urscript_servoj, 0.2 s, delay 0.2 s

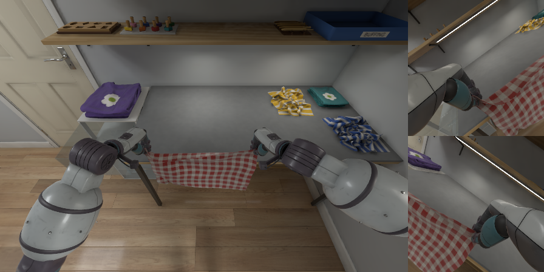R joints 32 60 -37 135 16 -63 55, 568 -220 942, 25 4 -97, 96 14 25, 0, tips 20 49 153, 31 64 155, 6 62 154. L joints 13 31 -3 134 23 -73 16, 569 247 942, 24 -5 -97, -96 15 -24, 0, tips 17 -53 153, 31 -61 154, 5 -67 155. Torso joints 523. Base. Head 0 49. Camera 162 0 1494, 66 0 -75, 0 -100 0
servoj([0.5505, 1.0468, -0.6446, 2.3476, 0.2815, -1.1022, 0.9569]) # right
rq_move(255) # right
set_thumb([0.020, 0.049, 0.153]) # right
set_index([0.031, 0.064, 0.155]) # right
set_middle([0.006, 0.062, 0.154]) # right
servoj([0.2324, 0.5349, -0.0515, 2.3300, 0.3965, -1.2685, 0.2811]) # left
rq_move(255) # left
set_thumb([0.017, -0.053, 0.153]) # left
set_index([0.031, -0.061, 0.154]) # left
set_middle([0.005, -0.067, 0.155]) # left
set_torso([0.523])
set_base([0.000, 0.000, 0.0000])
set_head([-0.0007, 0.8514])

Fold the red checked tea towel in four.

servoj([0.5311, 1.0069, -0.6858, 2.2571, 0.2209, -1.0309, 0.9526]) # right
set_thumb([0.027, 0.089, 0.135]) # right
set_index([0.027, 0.035, 0.141]) # right
set_middle([0.007, 0.051, 0.147]) # right
servoj([0.2029, 0.5109, -0.0790, 2.2435, 0.3550, -1.1594, 0.2517]) # left
set_thumb([0.026, -0.090, 0.134]) # left
set_index([0.027, -0.036, 0.141]) # left
set_middle([0.007, -0.053, 0.148]) # left
set_head([-0.0030, 0.8515])
